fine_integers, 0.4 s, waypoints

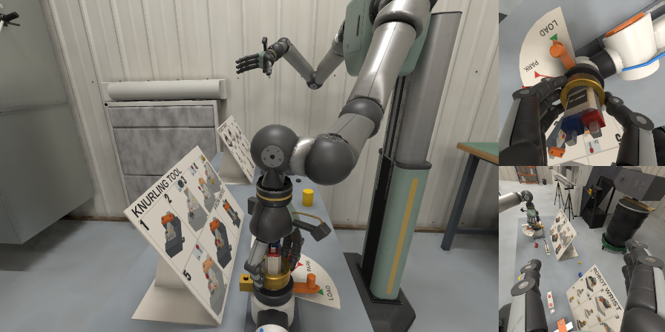R 506 -119 505, 42 83 -37, 91 -37 21, 126, tips 0 -75 145, 23 74 147, 0 74 147, -23 74 147. L 408 637 137, 1 -1 -100, 56 83 0, 58, tips 0 40 145, 23 -30 147, 0 -36 147, -23 -27 146. Base. Camera 405 993 475, 11 -93 -35, -99 -11 -3
50600,-11936,50543,-17887,-13984,-13929,12610,0,-7531,14509,2303,7363,14674,0,7363,14674,-2303,7363,14674,40796,63682,13674,9124,29922,-114,5829,0,3953,14499,2303,-3008,14676,0,-3646,14669,-2303,-2708,14635,0,0,0

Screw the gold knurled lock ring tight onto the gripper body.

50590,-11966,50545,-17887,-13988,-13934,12610,0,-7528,14510,2303,7361,14675,0,7361,14675,-2303,7361,14675,40702,63678,13675,20409,23768,-79,4335,0,2570,14299,2303,-2081,14489,0,-2897,14579,-2303,-1994,14470,3,3,-1
